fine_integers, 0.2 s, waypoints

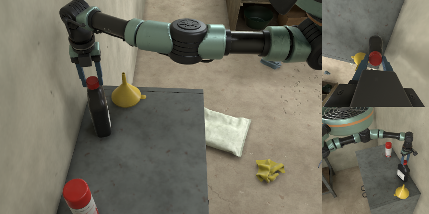R 405 -469 221, 0 0 -100, 83 -56 0, 39. Camera 703 183 910, -43 -48 -76, -74 67 0
40453,-46930,22088,-27721,-14707,43,3857

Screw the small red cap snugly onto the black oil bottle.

40511,-46919,21686,-30507,-7352,30,0
